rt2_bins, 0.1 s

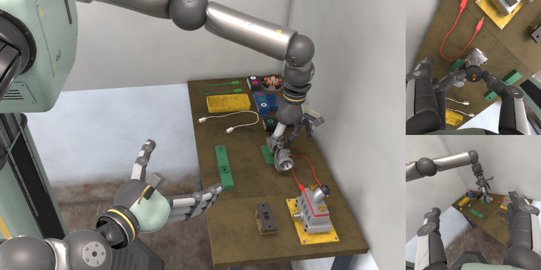R 384 -282 1081, 54 83 -14, 76 -55 -35, 126, tips 0 -75 145, 23 74 147, 0 74 147, -23 74 147. L 678 79 838, -1 -1 -100, -78 -62 1, 28, tips 0 25 144, 23 -77 145, 0 -21 146, -23 -78 145. Camera 419 -775 1575, 1 77 -64, 100 -2 -1

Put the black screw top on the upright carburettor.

0 128 128 128 128 128 128 0 128 128 128 128 128 128 128 128 128 128 128 128 127 128 127 128 128 128 229 128 128 128 128 128 128 128 128 128 128 128 128
